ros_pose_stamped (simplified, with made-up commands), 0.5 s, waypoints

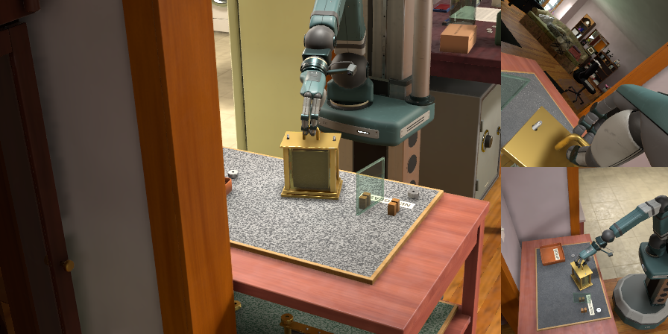R 608 239 170, 34 9 -94, 84 41 35, 11, tips 15 33 124, 22 60 125, 4 58 125. Base. Camera 2008 1218 897, -69 -58 -43, -62 78 -5
pose: {position: {x: 0.6082, y: 0.2394, z: 0.1704}, orientation: {x: 0.527, y: 0.831, z: 0.132, w: 0.120}}
gripper: {position: 0.0111}
thumb: {thumb_x: 0.0154, thumb_y: 0.0330, thumb_z: 0.1241}
index: {index_x: 0.0215, index_y: 0.0604, index_z: 0.1251}
middle: {middle_x: 0.0040, middle_y: 0.0576, middle_z: 0.1253}
base: {forward: 0.0000, left: 0.0000, turn_left: 0.000}

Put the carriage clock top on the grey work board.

gripper: {position: 0.0000}
thumb: {thumb_x: 0.0155, thumb_y: 0.0401, thumb_z: 0.1241}
index: {index_x: 0.0215, index_y: 0.0528, index_z: 0.1252}
middle: {middle_x: 0.0040, middle_y: 0.0510, middle_z: 0.1254}
